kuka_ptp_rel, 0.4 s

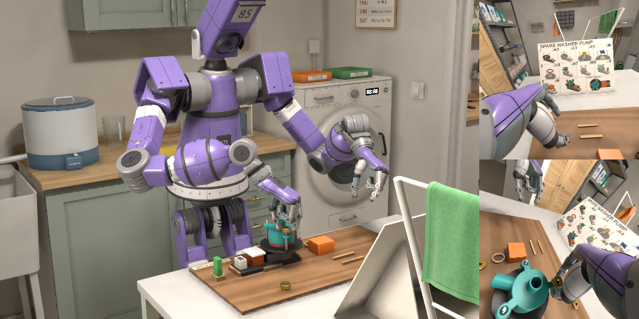R joints 57 36 -54 103 51 -68 15, 480 -68 125, 0 0 -100, 78 63 0, 10, tips 15 31 124, 16 65 125, 7 45 64, -10 43 57. L joints 27 30 -7 115 35 -81 45, 483 193 164, 11 -46 -88, -97 -25 0, 23, tips 15 -20 125, 15 -73 126, 7 -43 74, -10 -40 66. Torso joints 535. Base. Camera 1665 -889 665, -84 49 -24, 51 86 -3

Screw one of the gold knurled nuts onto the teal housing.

R: PTP_REL {A1 -1.17, A2 -11.94, A3 -1.60, A4 1.32, A5 -28.28, A6 -29.04, A7 46.32}
R: GRIP(0.0)
R: SET_middle({middle_x 0.0, middle_y 0.3, middle_z -1.2})
R: SET_ring({ring_x 0.0, ring_y 0.2, ring_z -1.2})
L: PTP_REL {A1 0.18, A2 0.03, A3 0.05, A4 0.16, A5 0.03, A6 -0.14, A7 0.07}
L: GRIP(22.9)
